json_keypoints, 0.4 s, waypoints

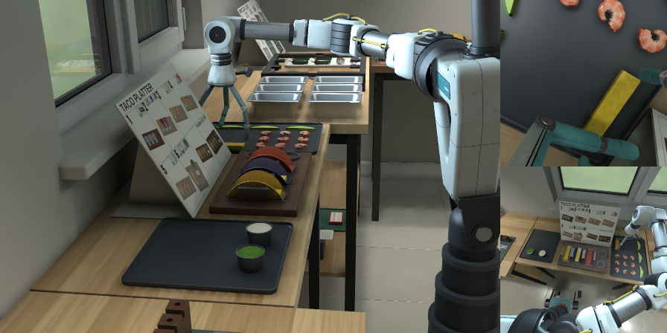R 575 -545 39, 0 0 -100, 14 99 0, 127, tips 0 53 154, 68 39 199, -68 39 199. Camera 385 1229 614, 6 -93 -36, -100 -5 -4
{"arm": {"points": [575.4, -545.0, 158.8, 565.2, -618.2, 39.1, 585.1, -472.8, 38.5], "thumb": [0.0, 52.9, 154.4], "index": [67.6, 39.2, 199.3], "middle": [-67.8, 39.0, 199.4]}}

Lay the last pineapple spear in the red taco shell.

{"arm": {"points": [572.4, -544.5, 136.6, 562.2, -617.8, 16.9, 582.1, -472.0, 16.3], "thumb": [0.0, 53.0, 154.2], "index": [67.4, 38.8, 200.1], "middle": [-68.2, 39.1, 199.3]}}
